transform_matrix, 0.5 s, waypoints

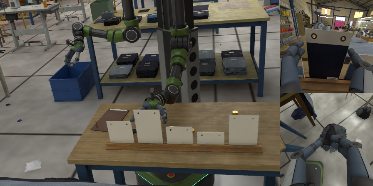R 454 -356 1032, 67 6 -74, 9 -100 0, 24, tips 0 -21 145, 12 20 147, -12 20 147. L 535 469 1000, 77 64 0, 64 -77 0, 116, tips 0 67 146, 12 -66 147, -12 -66 147. Base. Camera 1219 1368 1670, -53 -73 -44, -77 63 -12
right matrix: 0.740 0.091 0.666 0.454 0.066 -0.996 0.062 -0.356 0.669 -0.002 -0.743 1.032; gripper: 0.024; thumb: 0.000 -0.021 0.145; index: 0.012 0.020 0.147; middle: -0.012 0.020 0.147
left matrix: -0.001 0.643 0.766 0.535 -0.005 -0.766 0.643 0.469 1.000 -0.003 0.004 1.000; gripper: 0.116; thumb: 0.000 0.067 0.146; index: 0.012 -0.066 0.147; middle: -0.012 -0.066 0.147
base: 0.000 0.000 0.000

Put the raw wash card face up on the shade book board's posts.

left matrix: -0.001 0.643 0.766 0.535 -0.005 -0.766 0.643 0.470 1.000 -0.003 0.004 1.000; gripper: 0.101; thumb: 0.000 0.060 0.146; index: 0.012 -0.058 0.147; middle: -0.012 -0.058 0.147
